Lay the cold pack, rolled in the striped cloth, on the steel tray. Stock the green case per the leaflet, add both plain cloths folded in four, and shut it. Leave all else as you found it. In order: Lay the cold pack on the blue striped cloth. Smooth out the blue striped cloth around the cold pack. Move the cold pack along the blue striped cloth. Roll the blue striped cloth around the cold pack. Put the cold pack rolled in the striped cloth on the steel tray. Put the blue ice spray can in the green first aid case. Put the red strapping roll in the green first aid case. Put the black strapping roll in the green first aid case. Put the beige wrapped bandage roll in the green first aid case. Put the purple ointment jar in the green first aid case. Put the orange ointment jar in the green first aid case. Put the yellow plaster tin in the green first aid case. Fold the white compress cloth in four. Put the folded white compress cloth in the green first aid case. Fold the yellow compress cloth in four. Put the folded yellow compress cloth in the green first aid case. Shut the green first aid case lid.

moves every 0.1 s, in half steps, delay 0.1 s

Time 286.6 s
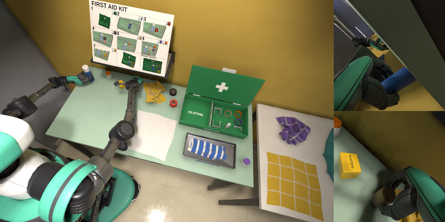C560 R457743437501599512506488599036t515520624i524571625m506570625r490540566l478539559e457682324 L370736457558500582418500558038t515482624i523429625m506428625r490460566l478461559e325691361

Rt500505500i499498500m500499500r500500499 Lt500501500i501500500m500505500
Rt501514497i499494499m500497498r500500497l501500498 Lt500495499i500502499m500501499
Lt501487498i499505499m500504498r500500498l501500499
Rt500510498r500500497l501500497 Lt502479495i499509498m500507497r500500497l501500497
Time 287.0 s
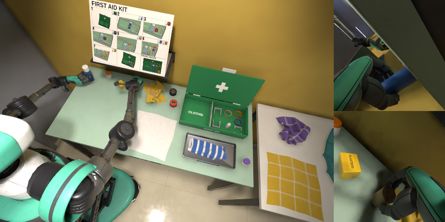C560 R457743437501599512506488599034t516522624i524571625m506570625r490540564l479539558e457682324 L370736457558500582418500558036t515481624i524430625m506430625r490460565l478461559e325691361

Rt500511498i499494499m500495499r500500497 Lt502479495i499510498m499509497
Rt500513498i499493499m500494499r500500497l501500498 Lt502479495i499511497m499510497r500500497
Rt501513498r500500497l500500498 Lr500500497l501500498
Rt501514497i499492498m500492498r500500497l500500498 Ll501499498
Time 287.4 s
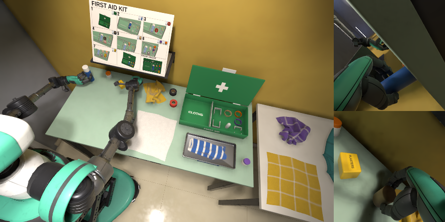C560 R457743437501599512506488599033t515522624i523571625m506570625r490540561l479540555e457682324 L370736457558500582418500558034t515479624i524430625m506430625r490460562l479460556e325691361

Rt501515497l500500498 Lr500500497l500499498
Rr500501497l500501498
Rt502516497i499492499l500501498 Lr500499497l500500498
Rl500501498
Rt502517496i499491498m500492497r500501499 Ll500499498
